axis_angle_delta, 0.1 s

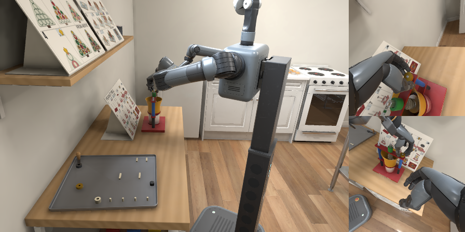R 514 -255 273, -32 13 -94, 83 51 -21, 40, tips 17 18 124, 26 75 125, 6 75 124, -15 75 121. L 634 -75 228, 0 -1 -100, -99 12 0, 28, tips 17 -24 123, 26 -69 125, 6 -69 124, -13 -40 62. Base. Camera -257 1271 739, 44 -81 -40, -87 -49 3

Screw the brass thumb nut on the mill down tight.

right position: 0.0 -0.1 0.0; gripper: 4.0; thumb: 0.0 0.0 0.0; index: 0.0 0.0 0.0; middle: 0.0 0.0 0.0; ring: 0.0 0.0 0.0
left position: 0.1 0.1 0.1; rotation: 0.02 0.00 1.00 23.5; gripper: 2.8; thumb: 0.0 0.0 0.0; index: 0.0 0.0 0.0; middle: 0.0 0.0 0.0; ring: 0.0 0.0 0.3
base: 0.0 0.0 0.0
